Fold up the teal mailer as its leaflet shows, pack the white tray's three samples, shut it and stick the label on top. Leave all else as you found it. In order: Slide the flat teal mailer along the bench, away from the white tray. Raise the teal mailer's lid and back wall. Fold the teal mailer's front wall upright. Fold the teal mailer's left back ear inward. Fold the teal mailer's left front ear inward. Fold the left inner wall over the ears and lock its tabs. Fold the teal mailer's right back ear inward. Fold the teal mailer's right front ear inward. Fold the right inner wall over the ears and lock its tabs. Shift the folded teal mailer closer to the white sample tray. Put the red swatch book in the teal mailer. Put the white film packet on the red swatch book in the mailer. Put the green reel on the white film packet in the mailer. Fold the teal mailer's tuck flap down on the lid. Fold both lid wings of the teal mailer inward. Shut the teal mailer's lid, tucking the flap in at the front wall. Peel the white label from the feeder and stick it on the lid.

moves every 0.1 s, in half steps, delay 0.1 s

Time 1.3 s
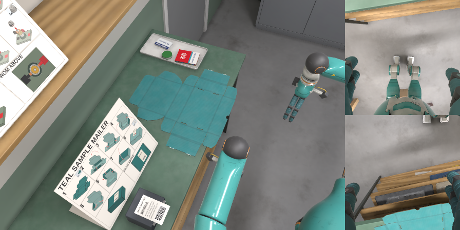C554 R613742431500600499442499418126t500425646i512574647m488574647e679717426 L535739351500600500558500581126t500575645i512426647m488426647e511694282

hold
R500508500 L500508500e490524509
R499522502e497524503 L499524502e476566520
R497540501498500499500e496538505 L497542501498500499500e470598531
R497548501e498542504 L498548499e472604531
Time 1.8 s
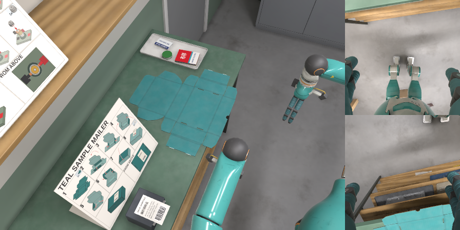C554 R613745432500600499442499418126t500425646i512574647m488574647e679719426 L535742351500600500558500581126t500575645i512426647m488426647e508700283

R498544499e502538501 L500542500e478592527
R501532498e500534500 L503532499e485578524
R501514498e497524501 Le492558523
hold
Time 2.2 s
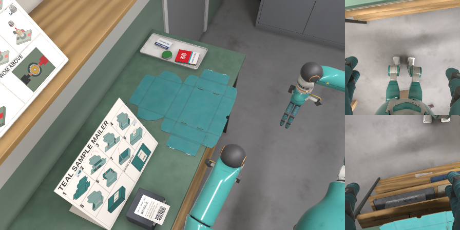C554 R613753431500600499442499419126t500425646i512574647m488574647e679727427 L535751351500600499558501581126t500575645i512426647m488426647e504720289

R500498500 L500498500502500501500
hold
hold
hold
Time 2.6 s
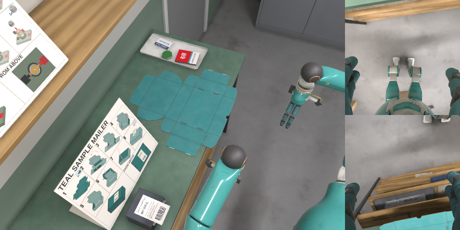C554 R613753431500600499442499419126t500425646i512574647m488574647e679729427 L535750351500600500558500581126t500575645i512426647m488426647e503723291

L500500500
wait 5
B500499500
B501496501
B502493502
B503490503
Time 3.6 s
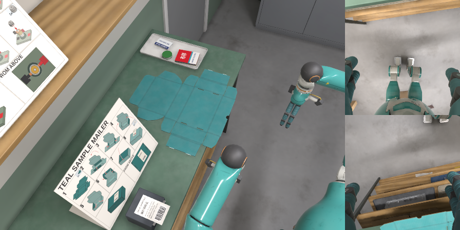C554 R613753432500600499442499418126t500425646i512574647m488574647e679729427 L535750351500600500558500582126t500575645i512426647m488426647e503723291

B503487503
B504484504
B505482504
B506479505
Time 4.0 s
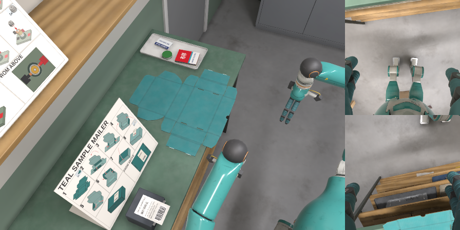C554 R614753438500600499443499418126t500425646i512574647m488574647e679729433 L536750356500600500557500582126t500575645i512426647m488426647e505723295

B506476506
B507474507
B508471507
B508469507
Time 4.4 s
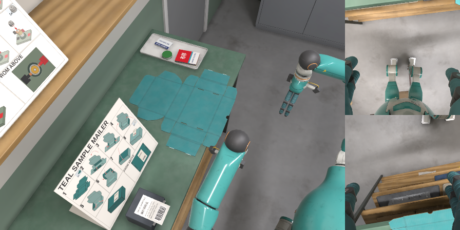C554 R615753448500600499445499417126t500425646i512574647m488574647e681729443 L539750364500600500556500583126t500575645i512426647m488426647e509723303

B509468508
B509466509
B510464509
B510462509
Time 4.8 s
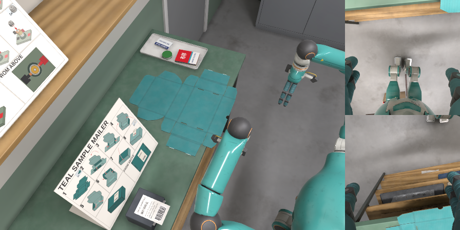C554 R616753461500600499447499415126t500425646i512574647m488574647e682729458 L542750376500600500553500585126t500575645i512426647m488426647e514723313

B510461509
B510461510
B511461510
B511460510
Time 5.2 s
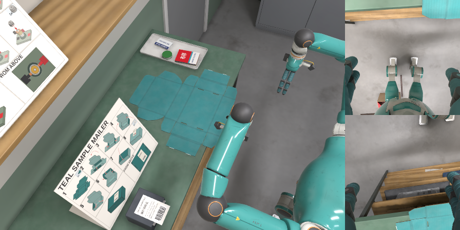C554 R618753477500600499449499414126t500425646i512574647m488574647e683729475 L546750390500600500551500586126t500575645i512426647m488426647e519723326

B511460510
B511460510
B511461509
B510461509
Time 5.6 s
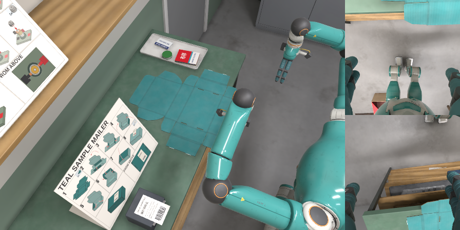C554 R618753493500600499452499413126t500425646i512574647m488574647e684729494 L550750404500600500548500587126t500575645i512426647m488426647e524723339

B510461510
B510463510
B510464509
B509466508
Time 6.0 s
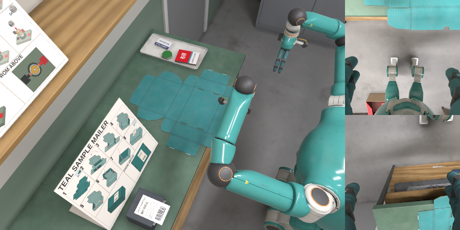C554 R619753511500600499454499411126t500425646i512574647m488574647e684729515 L553750419500600500546500589126t500575645i512426647m488426647e530723355

B509467508
B508469508
B508471507
B507474506
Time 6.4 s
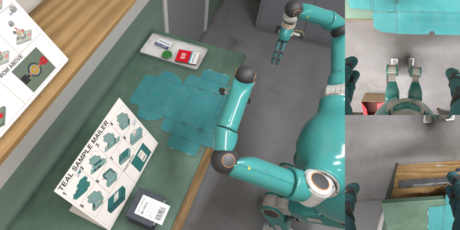C554 R618753523500600499456499410126t500425646i512574647m488574647e684729530 L555750431500600500544500590126t500575645i512426647m488426647e534723366

B506476506
B506479506
B505481505
B504484504
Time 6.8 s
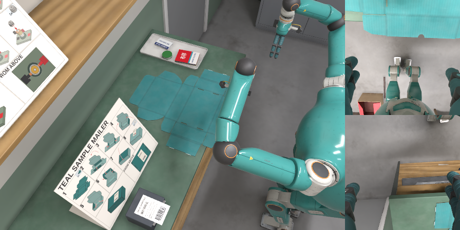C554 R618753532500600499458499409126t500425646i512574647m488574647e683729540 L556750438500600500542500591126t500575645i512426647m488426647e536723374

B503487503
B503490502
B502493501
hold
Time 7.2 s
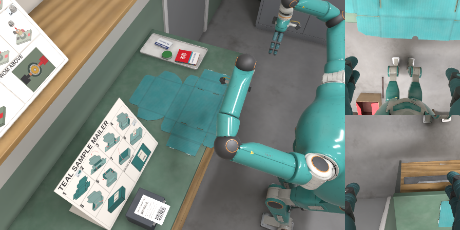C554 R618753536500600499459499409126t500425646i512574647m488574647e683729544 L556750442500600500542500591126t500575645i512426647m488426647e537723377

hold
R501498498502500501500
hold
hold
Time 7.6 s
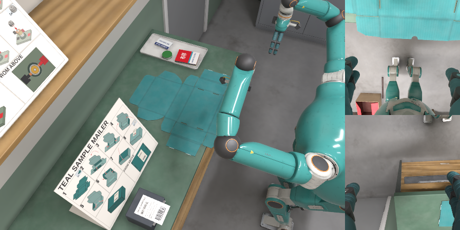C554 R618753536500600499459499409126t500425646i512574647m488574647e683729544 L556750442500600500542500591126t500575645i512426647m488426647e537723378

hold
hold
R499500502500498500500
R498502504499496502500
R497502507500496504500
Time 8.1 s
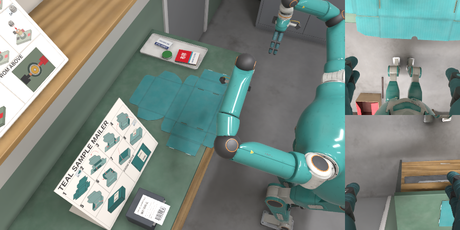C554 R618753537500600500459499409126t500425646i512574647m488574647e683729544 L556750442500600500542500591126t500575645i512426647m488426647e537723378

R496504509500494504500
R495504511500492504500
R493506512500490504500
R491506516500488506500e503512503
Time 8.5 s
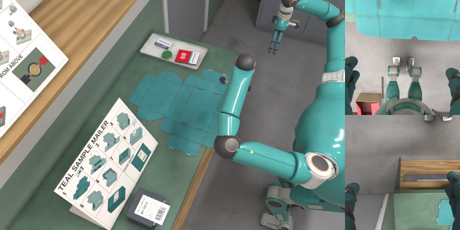C554 R617754539496600499464498407126t500425646i512574647m488574647e684730545 L556750442500600500542500591126t500575645i512426647m488426647e537723378

R490508518501486509500e502518505
R490510519501484509500e502520505
R487512521501482509500e500518504
R484512522502482510500e500518504
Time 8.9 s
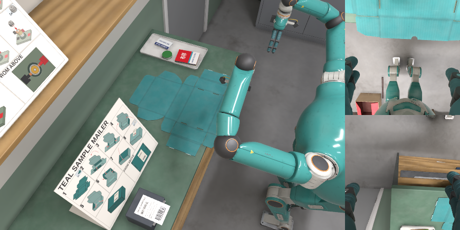C554 R615755542491600499473497404126t500425646i512574647m488574647e685733545 L556750442500600500542500591126t500575645i512426647m488426647e537723378

R481512520502480510500e500522506
R478516521503476512500e495524507
R475518522503474512500e495526507
R473518523504472510500e491524507
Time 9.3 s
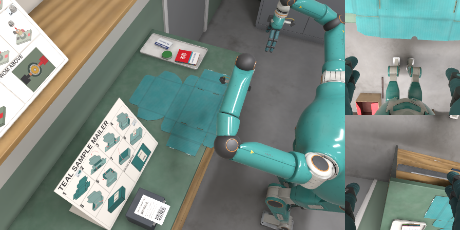C554 R610758547484599498489497401126t500425646i512574647m488574647e684737547 L556750442500600500542500591126t500575645i512426647m488426647e537723378

R465518520505470513500e483526508
R462520519507468514500e483528508
R458520517508466512500e479528509
R453520515510464513500e470528509
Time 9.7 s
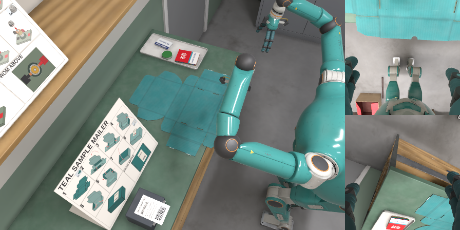C554 R602763551475597497515501401126t500425646i512574647m488574647e681744549 L556750442500600500542500591126t500575645i512426647m488426647e537723378

R448518510512462512500e468526508
R443516506514460513500e466524508
R439516500514458513500e460522507
R434514496517456511500e458520506
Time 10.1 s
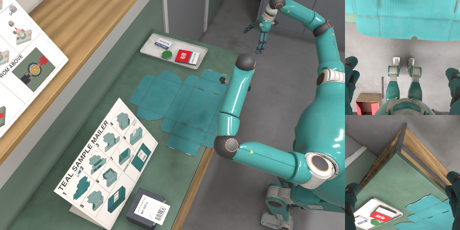C554 R592767553468595498539511408126t500425646i512574647m488574647e675748550 L556750442500600500542500591126t500575645i512426647m488426647e537723378

R431510495519454510500
R429506489521454511500
R426502484524454510500e452502501
R427502478527450509500e452492499
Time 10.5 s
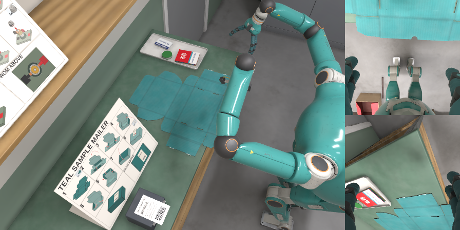C554 R577769552461592498565526429126t500425646i512574647m488574647e665751551 L556750442500600500542500591126t500575645i512426647m488426647e537723378

R428498474530448506500e447488497
R430500470533448505500e443490496
R433500467536448502500e448486493
R439500465538446499500e449478492
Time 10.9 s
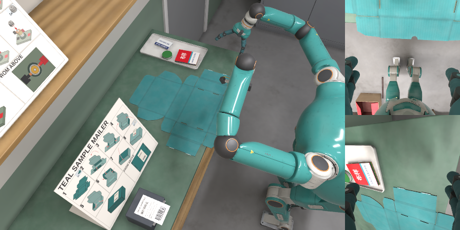C554 R559769545457590504586542471126t500425646i512574647m488574647e650749550 L556750442500600500542500591126t500575645i512426647m488426647e537723378

R443498465540446497500e450470490
R451502466539448495500e455474489
R456496466540450493500e455468488
R460494470541452491500e461466485 Le500500500
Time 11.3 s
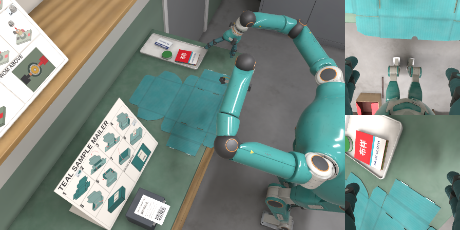C554 R549769539456589511590542513126t500425646i512574647m488574647e642744548 L556750442500600500542500591126t500575645i512426647m488426647e537723378

R463492474541454491500e468464484
R467492475541456491500e468466484
R472488479539460490500e470464483
R475486483537462490500e477462484
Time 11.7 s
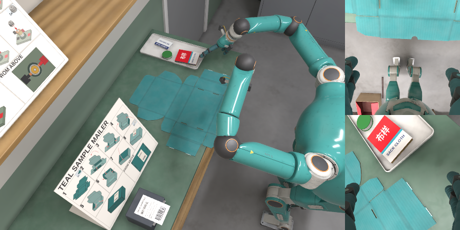C554 R541767533456587524580525554126t500425646i512574647m488574647e634737545 L556750442500600500542500591126t500575645i512426647m488426647e537723378

R478486486536466491500e478468484
R481484490534470491500e483466484
R484484491533472490500e485468485
R485482494530474491500e488472486
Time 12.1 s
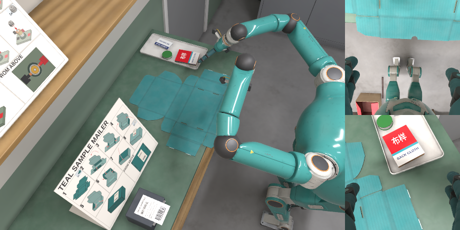C554 R536764530455582535564502577126t500425646i512574647m488574647e629729541 L556750442500600500542500591126t500575645i512426647m488426647e537723378

R487482495527476492500e492474488
R490486498525480491500e495470487
R492486499523484492500e496476490
R494486500520486493500e496478490
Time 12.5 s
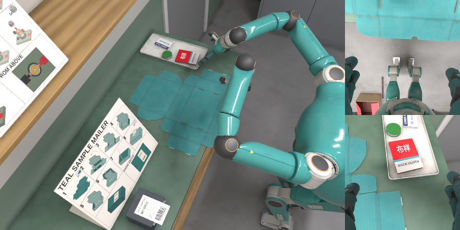C554 R533760529453577544549481585126t500425646i512574647m488574647e627723538 L556750442500600500542500591126t500575645i512426647m488426647e537723378

R496488500516490494500
R496490500512492497500
R497494501508494497500
R500496500505496498500
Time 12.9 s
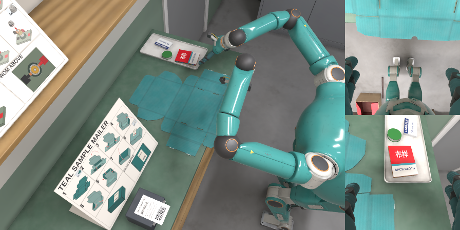C554 R532757530452573549540468586126t500425646i512574647m488574647e626720537 L556750442500600500542500591126t500575645i512426647m488426647e537723378

R500498500
hold
hold
Rt500507500i500494500m500494500 L453504487500502515500t500493500i500507500m500507500e505472467
